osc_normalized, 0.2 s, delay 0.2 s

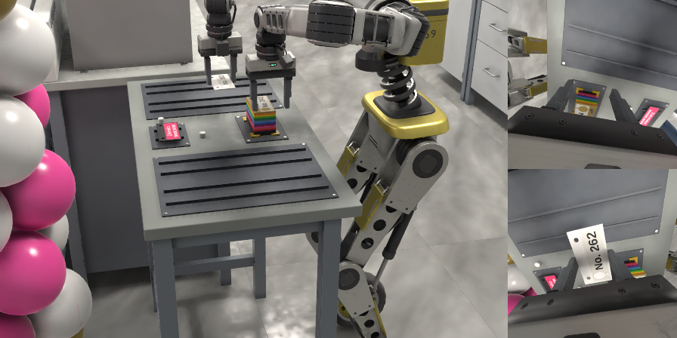R 412 -131 95, 0 0 -100, -100 -4 0, 55. L 332 118 112, 0 -1 -100, 100 -1 0, 67. Base. Camera 678 1692 765, -17 -87 -46, -98 20 -1

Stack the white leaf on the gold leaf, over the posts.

[-0.165, 0.220, 0.019, 0.001, 0.004, -0.010, 0.11, 0.006, 0.300, 0.025, 0.000, 0.000, 0.000, -0.22, 0.000, 0.000, 0.000]
